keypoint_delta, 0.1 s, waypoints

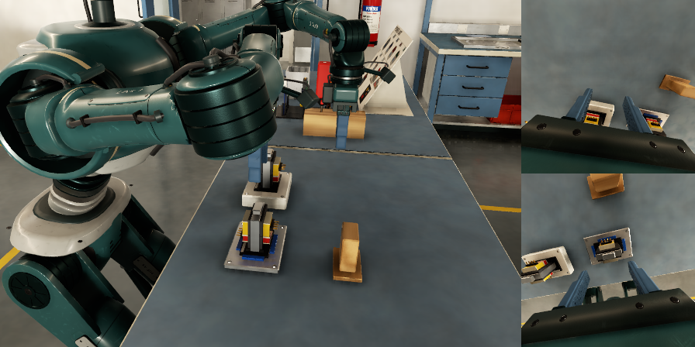R -1 330 725, -1 100 1, -15 1 -99, 70. L 175 341 898, 0 100 0, -15 0 -99, 55. Base. Camera 505, 0 43 90, 100 -1 0

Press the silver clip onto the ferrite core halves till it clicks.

done
